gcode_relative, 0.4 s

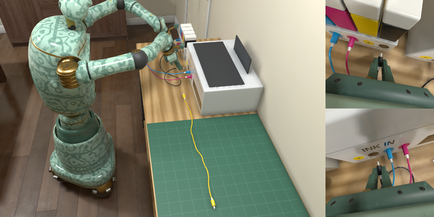R 660 33 903, 49 -4 -87, -7 -100 1, 12. L 669 222 903, 50 0 -87, 0 -100 0, 12. Base. Camera 339 -1358 1935, 11 71 -69, 99 -16 0

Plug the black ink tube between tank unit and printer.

T1 G91 G1 X3.3 Y8.8 Z-2.8 A0.2 B-0.4 C1.9 S0.1
T2 G91 G1 X2.6 Y0.3 Z-3.6 A0.0 B-0.4 C-1.3 S0.3
